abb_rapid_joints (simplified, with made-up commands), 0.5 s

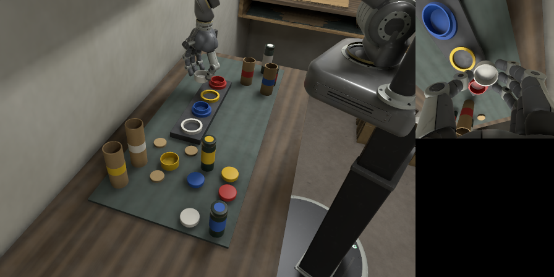R joints -33 49 -31 105 29 43 -30, 592 78 115, 1 -1 -100, 100 -7 1, 52, tips 0 -36 176, 30 30 177, 0 39 179, -30 30 177. Torso joints 913. Base. Camera -109 875 720, 47 -58 -67, -75 -67 5
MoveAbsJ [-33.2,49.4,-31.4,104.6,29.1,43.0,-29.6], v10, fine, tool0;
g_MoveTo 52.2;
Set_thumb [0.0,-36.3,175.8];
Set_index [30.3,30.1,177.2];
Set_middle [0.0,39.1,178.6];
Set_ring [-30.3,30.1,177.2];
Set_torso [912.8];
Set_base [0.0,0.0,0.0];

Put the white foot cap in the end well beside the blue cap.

MoveAbsJ [-48.2,45.3,-31.7,113.0,32.1,38.4,-18.1], v300, fine, tool0;
g_MoveTo 37.6;
Set_thumb [0.0,-30.1,174.6];
Set_index [30.3,30.4,177.2];
Set_middle [0.0,29.1,177.0];
Set_ring [-30.3,30.4,177.2];
